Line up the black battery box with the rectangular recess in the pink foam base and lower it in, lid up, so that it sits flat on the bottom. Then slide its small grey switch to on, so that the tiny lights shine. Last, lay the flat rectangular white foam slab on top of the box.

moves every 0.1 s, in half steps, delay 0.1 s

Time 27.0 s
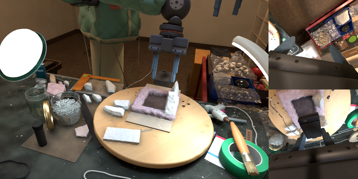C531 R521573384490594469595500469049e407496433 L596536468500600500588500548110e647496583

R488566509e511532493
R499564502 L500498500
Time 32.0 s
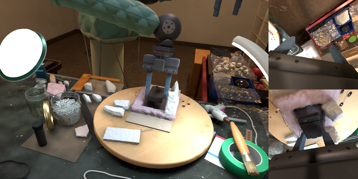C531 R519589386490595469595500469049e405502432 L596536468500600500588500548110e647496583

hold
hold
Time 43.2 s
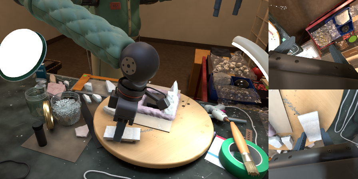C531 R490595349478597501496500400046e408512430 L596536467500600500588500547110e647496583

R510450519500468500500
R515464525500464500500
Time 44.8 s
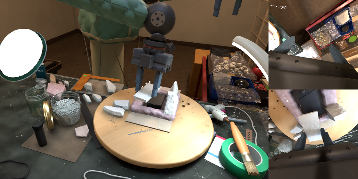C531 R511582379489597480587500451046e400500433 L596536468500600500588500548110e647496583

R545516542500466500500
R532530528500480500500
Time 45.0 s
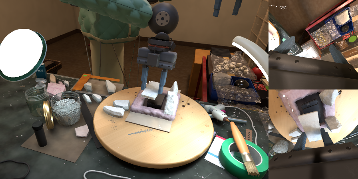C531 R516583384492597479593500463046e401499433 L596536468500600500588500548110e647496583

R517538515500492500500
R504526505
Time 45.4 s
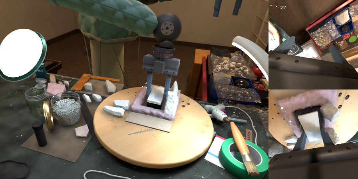C531 R519589386493597478595500469046e405503432 L596536468500600500588500547110e647496583

hold
R499502502
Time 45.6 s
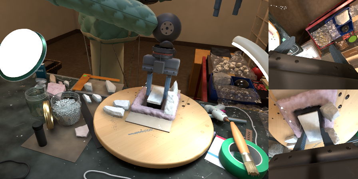C531 R519589386493597478595500469046e405503432 L596536468500600500588500548110e647496583

R497508501
R497512501500502500500
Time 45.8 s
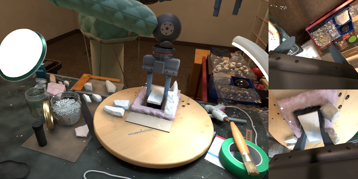C531 R519590386493597478595500469046e405503432 L596536468500600500588500548110e647496583

R497510501
hold
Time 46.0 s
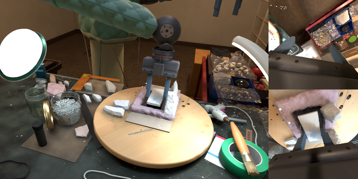C531 R519591386493597479595500469046e405504431 L596536468500600500588500548110e647496583

hold
R499498502
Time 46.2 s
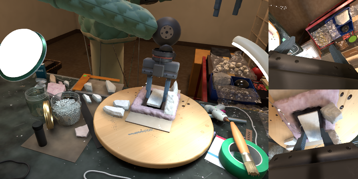C531 R519592386493597479595500468046e405504431 L596536468500600500588500547110e647496583

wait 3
R496496502500500500507
hold
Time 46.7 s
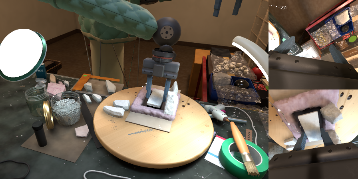C531 R519592386493597479595500468046e405504431 L596536468500600500588500548110e647496583

hold
R499498502
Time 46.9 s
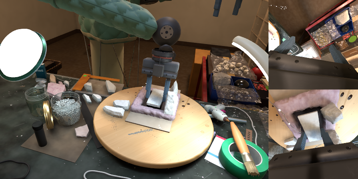C531 R519592386493597479595500468046e405504431 L596536468500600500588500547110e647496583

hold
hold
R497484501
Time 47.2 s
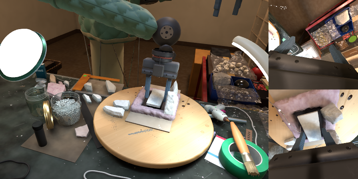C531 R519592386493597479595500468053e405504431 L596536468500600500588500548110e647496583

R497464501
R495440501
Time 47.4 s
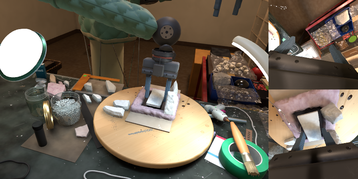C531 R519591386492597479595500468053e405504431 L596536468500600500588500548110e647496583

R488420505e496468507
R473416510500500500505
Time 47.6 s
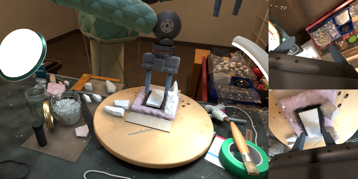C531 R519585386492597478595500469053e404501432 L596536468500600500588500548110e647496583

R457420514
R451436513500500500507
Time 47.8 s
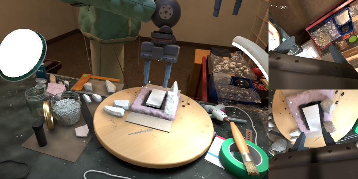C531 R516577387493597478595500469053e400496433 L596536468500600500588500547110e647496583

R459454511
R474472508
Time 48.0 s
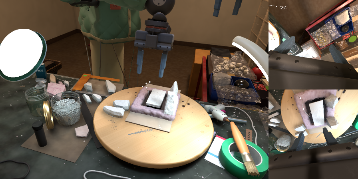C531 R511569388493597478595500469060e394494435 L596536468500600500588500548110e647496583

R489488503
hold
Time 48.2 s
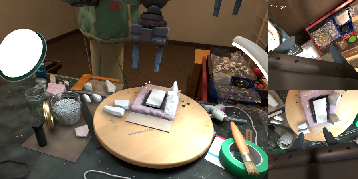C531 R508566389493597478595500469060e391492436 L596535468500600500588500548110e647496583

R499498502
hold
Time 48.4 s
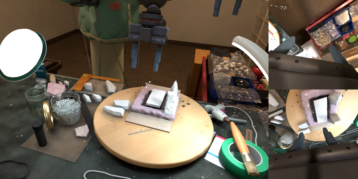C531 R508566389493597478595500469060e391492436 L596536468500600500588500548110e647496583

hold
hold
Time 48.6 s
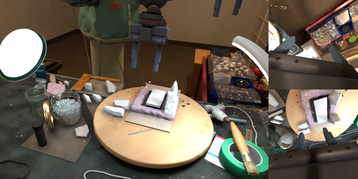C531 R508566389493597478595500469060e391492436 L596536468500600500588500547110e647496583

hold
hold
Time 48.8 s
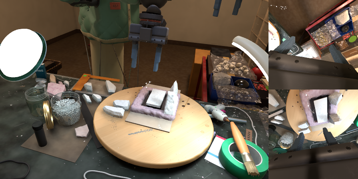C531 R508566389493597478595500469060e391492436 L596536468500600500588500547110e647496583

hold
R499496502
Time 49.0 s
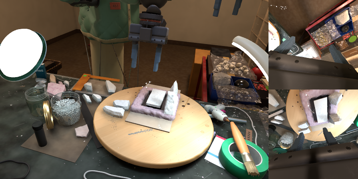C531 R508566389493597478595500469060e391492436 L596536468500600500588500547110e647496583

hold
hold
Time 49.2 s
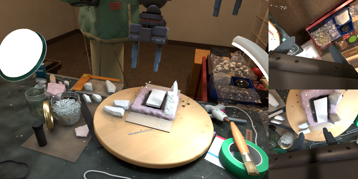C531 R508566389492597478595500469060e391492436 L596536468500600500588500547110e647496583

done
